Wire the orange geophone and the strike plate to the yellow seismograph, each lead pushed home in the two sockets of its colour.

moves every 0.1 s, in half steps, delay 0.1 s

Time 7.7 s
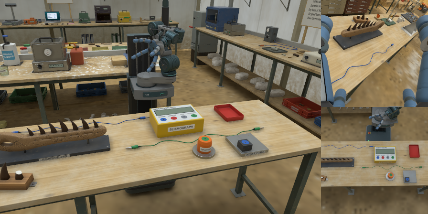C526 R473585588434529431437528572160t500407658i593500658m500593658r407500658e492560686

hold
B504500500
B516500502
B531500504
B543500505
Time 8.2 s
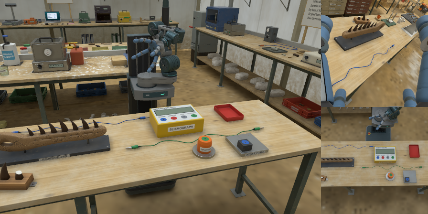C526 R475585582434529431437529572160t500407658i593500658m500593658r407500658e493560680

B552500506
B556500507
B556501507
B551500506
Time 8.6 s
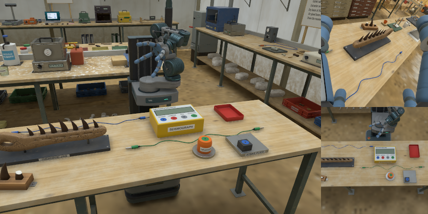C526 R483585558435529430435528571160t500407658i593500658m500593658r407500658e499560657

B542500504
B529500503
B514500503
hold
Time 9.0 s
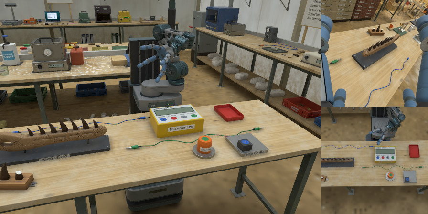C526 R487585545436529429435528570160t500407658i593500658m500593658r407500658e502560644

hold
hold
hold
R509500490503496503500t500508500i492500500m500492500r508500500e510496501 B500500500
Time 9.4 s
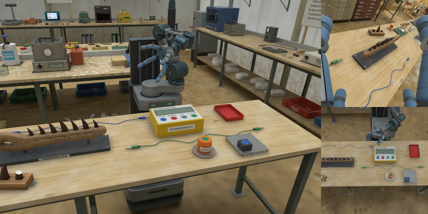C526 R487585545436529429435528570160t500407658i593500658m500593658r407500658e502560644

R522500477509490505500t500512500i488500500m500488500r512500500e522490503
R542502458516480509500t500511500i489500500m500489500r511500500e526486495
R557506442523472515500t500511499i490500499m500490499r510500499e526484483
R573510430528464519500t500511500i489500500m500489500r511500500e528484471
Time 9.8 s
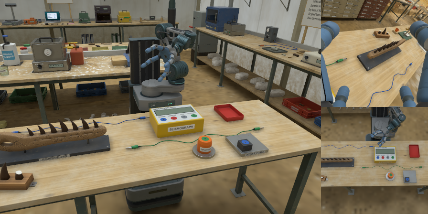C526 R495585537443533425425516564142t500420658i581500658m500581658r419500658e507557642

R586512422531458522500t500511500i489500500m500489500r511500500
R593516420532454524500t500512500i489500500m500488500r511500500
R597522423530452524500t500511500i489500500m500489500r511500500
R599526428530450524500t500511500i489500500m500489500r511500500
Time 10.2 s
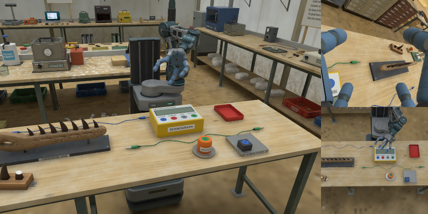C526 R514589521461543419408490538114t500435658i568500658m500567658r432500658e513553632

R602530433530448524500t500512500i489500500m500489500r511500500
R605534438528446523500t500512500i489500500m500489500r511500500
R605538442527442523500t500512500i489500500m500489500r511500500
R605542448527440523500t500512500i488500500m500488500r512500500
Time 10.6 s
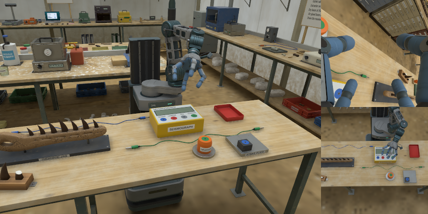C526 R537596507484556419405469498087t500449658i555500658m500555658r445500658e517551621

R606546455525438522500t500512500i488500500m500488500r512500500
R609550464523434522500t500513500i488500500m500487500r512500500
R609552470521430521500t500511500i487500500m500487500r513500500
R607554478519428518500t500506500i487500500m500487500r513500500
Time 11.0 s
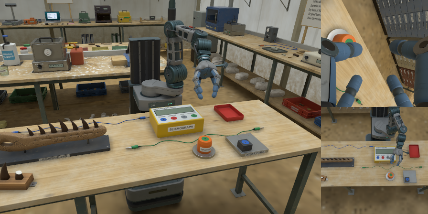C526 R560607499509569428423458451057t500464658i541500658m500541658r459500658e520550607

R607558486518424518500t500505498i493500498m500493498r507500498
R604558496515420513500t500517493i476500490m500476490r524500490
R599556505512418510500t500506498i490500497m500490497r510500497
R590552513507416504500t500513495i478500491m500478491r522500491
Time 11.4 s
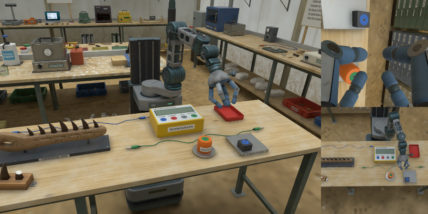C526 R582619498535578448467459415026t500477653i523500653m500522653r477500653e522550591

R585550522506416500500t500491504i509500505m500510505r491500505
R575546529504416495500t500491504i511500505r489500505
R564542536499416489500
R552536543496418484500
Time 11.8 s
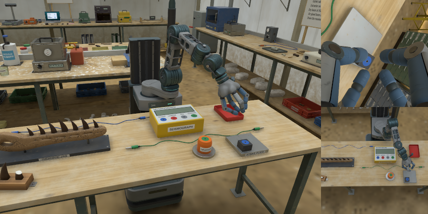C526 R599629505558578479520460410041t500469657i529500657m500529657r471500657e523553572

R544534547494420479500
R540536548493426475500
R539540545495436475500
R536540538496454480500
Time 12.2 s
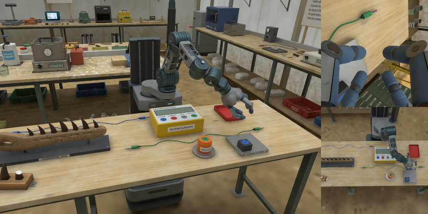C526 R608636515573568510555451433044t500468658i531500657m500532658r469500657e524560554

R532538531496468484500
R523528520498484491500
R514520508499494496500
R507510504
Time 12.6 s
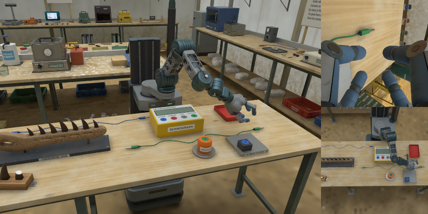C526 R614643519575563520561445443044t500468658i532500657m500532658r469500657e528566548

hold
R500500500
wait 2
R507506504
R514514508500502500500
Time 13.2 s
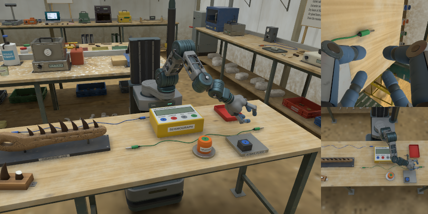C526 R615643520575563520561445443044t500468658i532500657m500532658r469500657e529566548

R526528516499506502500
R535538521499508502500
R542544527499510502500
R544548528499510502500
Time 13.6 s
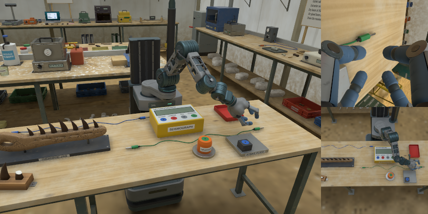C526 R622651524576563516558446440044t500468658i532500657m500532658r469500657e534567550

R542546527499510502500
R541544525500510500500
R536540519500508500500
R531534516
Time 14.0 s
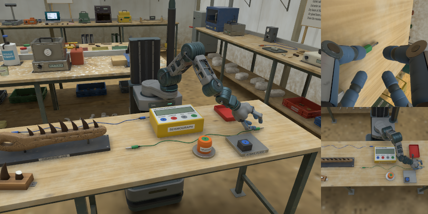C526 R630660529576564511555446436044t500468658i532500657m500532658r469500657e543571552

R523528507
R520522504
R512516502
R510516501500500500500r499500500
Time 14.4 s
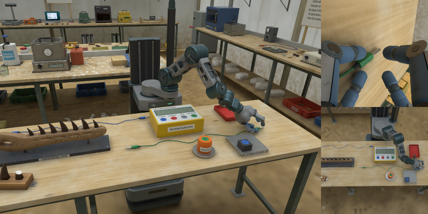C526 R634664530576565509554446436044t500468658i532500657m500532658r469500657e546573552

R510516501
hold
hold
hold
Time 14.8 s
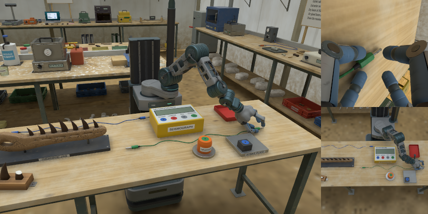C526 R634665530575566507554445436044t500468658i532500657m500532658r468500657e547572553

R506512502t500506500i495500500m500495500r505500500
R504514501
R502514501t500506500i495500500m500495500
R501514502t500506500i495500500m500495500r506500500
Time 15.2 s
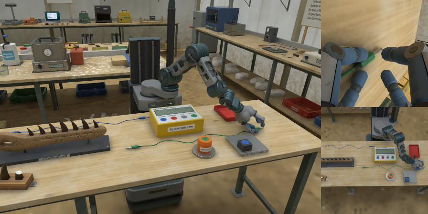C526 R634665529575566507554445436035t500474658i527500657m500527658r471500658e547572553

R501514504t500506500i495500500m500495500r505500500
R501516504t500506500i495500500m500495500r505500500
R498510501506498495500t500506500i495500500m500495500r505500500
R494506498t500500499i495500500m500495500r499500500
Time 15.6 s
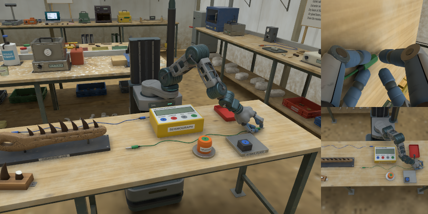C526 R634666530575565508554445436023t500480658i522500657m500522658r477500657e547573552

Ri495500500m500495500
Rt500497499i503500500m500502500r499500500
Rt500497500i504500500m500504500
Rr500500501
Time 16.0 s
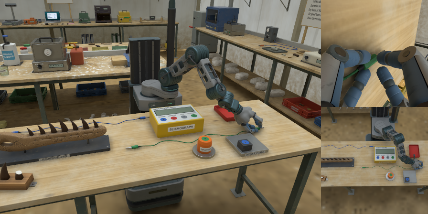C526 R633666530576564509554445436024t500478657i521500658m500521658r477500657e547573552

Rt500498500
Rt500499500i499500500m500499500
Rt500513494i479500489m500478489r519500490
Rt500526485i461500473m500461473r537500474
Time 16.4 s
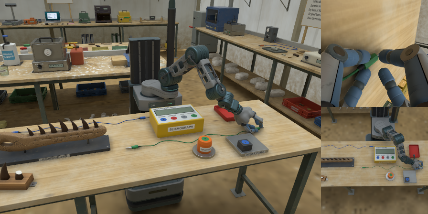C526 R633666530576564509554446436021t500479656i519500656m500519656r479500657e547574551

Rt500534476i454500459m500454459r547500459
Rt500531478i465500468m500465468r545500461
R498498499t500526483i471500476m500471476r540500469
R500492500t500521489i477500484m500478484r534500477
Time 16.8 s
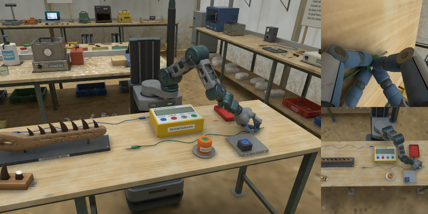C526 R633667530576564510554446436008t500481655i508500651m500508651r481500656e546574551

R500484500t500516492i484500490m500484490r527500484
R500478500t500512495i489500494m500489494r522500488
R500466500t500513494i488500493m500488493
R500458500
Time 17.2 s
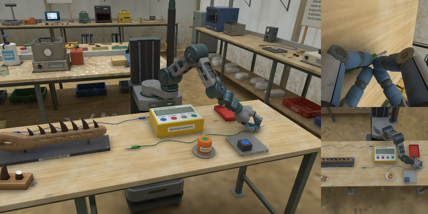C526 R633662530576564510554446436009t500481655i510500652m500509652r485500654e545571553

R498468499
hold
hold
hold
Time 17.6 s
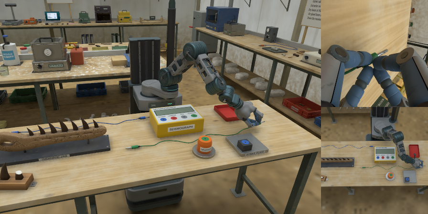C526 R633658530576564510554446436009t500481656i510500652m500509652r486500654e544569554

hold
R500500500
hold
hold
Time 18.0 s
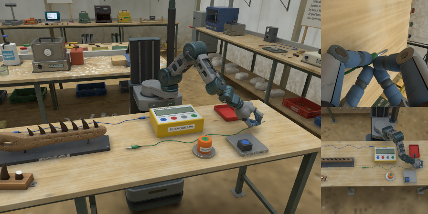C526 R633658530576564510554446436009t500481656i510500652m500509652r486500654e544569554

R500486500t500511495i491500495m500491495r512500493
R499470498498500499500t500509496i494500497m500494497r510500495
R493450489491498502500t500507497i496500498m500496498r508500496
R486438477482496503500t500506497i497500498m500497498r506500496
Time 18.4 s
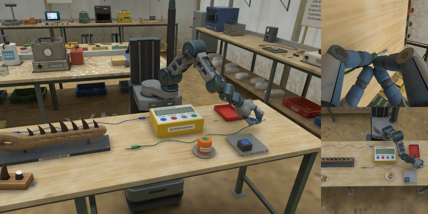C526 R632653529576565509555444437010t500481656i510500653m500510653r486500654e542566556

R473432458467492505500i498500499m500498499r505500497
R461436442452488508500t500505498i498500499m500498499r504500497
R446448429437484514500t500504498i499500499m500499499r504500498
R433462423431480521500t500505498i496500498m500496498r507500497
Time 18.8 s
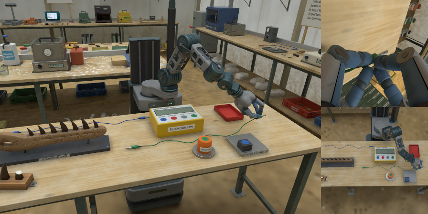C526 R624640517571569492563431463010t500482656i511500653m500511653r485500654e534559563

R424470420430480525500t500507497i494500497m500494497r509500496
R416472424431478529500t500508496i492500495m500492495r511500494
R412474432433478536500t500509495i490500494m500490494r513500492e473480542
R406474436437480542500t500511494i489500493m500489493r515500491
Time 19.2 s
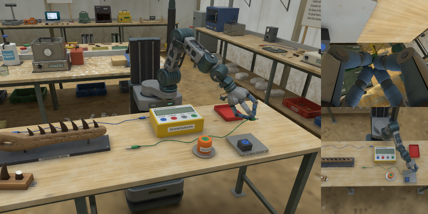C526 R607634501560573467579439508009t500481656i510500652m500510652r485500654e526554571

R404476446442480545500t500512494i488500493m500488493r516500491
R398476450446480548500t500512494i489500493r515500491
R394478457449480551500m500489493
R391480465453480553500
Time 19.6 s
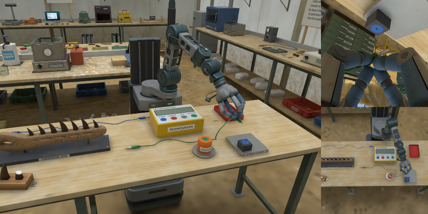C526 R585628490542573445589478539009t500481656i510500652m500509652r486500654e520551579

R389484473458480556500
R391490480464482558500
R402504487471486556500
R414522493475490547500
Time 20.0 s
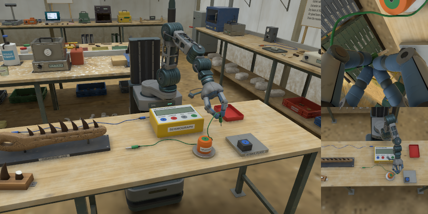C526 R562626485522569431583525551009t500481656i510500652m500509652r486500654e514550585

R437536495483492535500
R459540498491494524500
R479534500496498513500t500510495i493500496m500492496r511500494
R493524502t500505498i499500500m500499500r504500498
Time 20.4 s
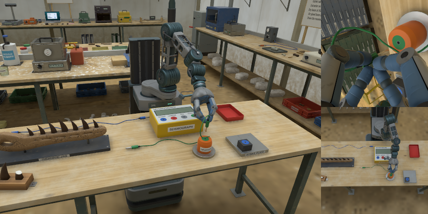C526 R552633484513566426574544552009t500481656i510500652m500509652r486500654e515550584

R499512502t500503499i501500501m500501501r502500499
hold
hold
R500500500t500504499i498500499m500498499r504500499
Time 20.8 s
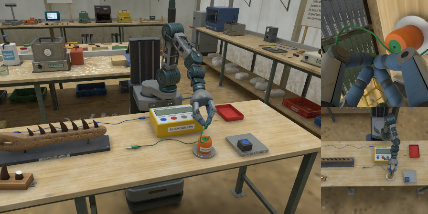C526 R552635484512566426574544551009t500483655i512500653m500512654r487500653e516550583

Rt500504499i495500498m500495498r505500498
Rt500496503i507500504m500507504r493500504
Rt500499503i504500504m500504504r497500504
Rt500500501i499500500m500499500r501500500
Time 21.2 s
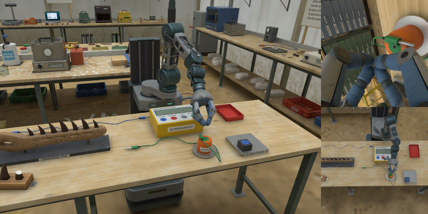C526 R552635484512566426574544551013t500483657i515500656m500515656r484500656e516550583

Rt500509495i487500493m500486493r514500493
Rt500503499i497500499m500496499r503500499
Rt500506497i491500496m500491495r508500496
R499502498504500501500t500483503i519500504m500519503r481500504
